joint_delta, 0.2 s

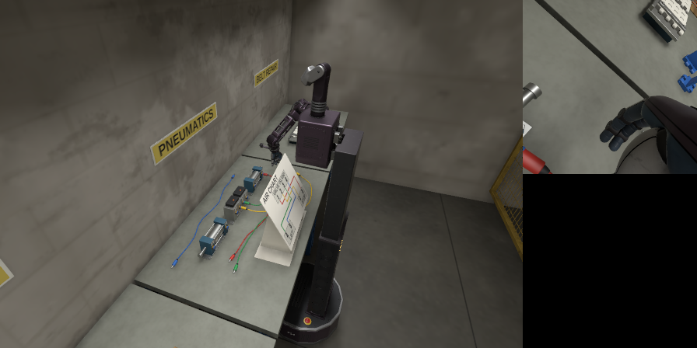R joints 72 60 -121 101 -125 66 -30, 374 -331 133, -3 28 -96, -2 -96 -28, 32, tips 12 17 105, 20 62 105, 6 61 105, -8 33 56, -18 33 50. Torso joints 934. Base. Camera -197 1148 1132, 34 -75 -56, -91 -41 0

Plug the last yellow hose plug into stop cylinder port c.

R498587489562465531576499t500500500i500499500m500500500r500500500l500500500 B500500500
